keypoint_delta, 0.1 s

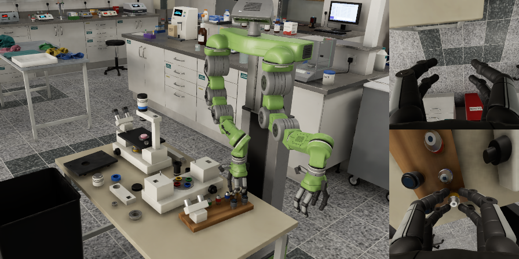R 203 918 1456, 0 100 0, -30 0 95, 15, tips 18 -15 147, 18 15 147, -18 15 147, -18 -15 147. L 437 798 1154, 0 100 0, 84 0 53, 64, tips 18 40 146, 18 -40 146, -18 -40 146, -18 40 146. Base. Camera 976, 1 39 92, 100 -2 0

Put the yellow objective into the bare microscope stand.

R500500500497500509503500490t500506500i500496500m500496500r500504500 L500500500504500502496500497t500500500i500500500m500500500r500500500
